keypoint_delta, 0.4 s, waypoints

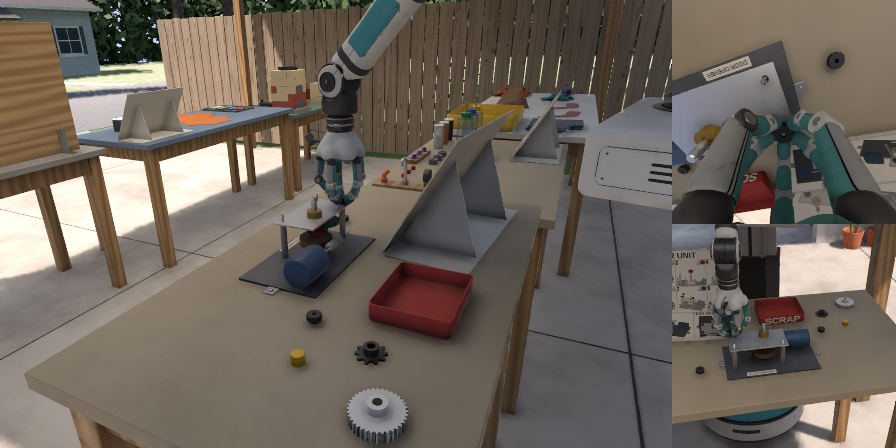R 5 329 990, 0 100 0, 99 0 -14, 21, tips 0 -18 146, 17 -5 147, 10 15 146, -11 15 147, -18 -7 146. Camera 438, -1 37 93, 100 3 0

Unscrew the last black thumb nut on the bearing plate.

R500499500521501477480501523t500512494i481505489m491485490r512484489l516508490
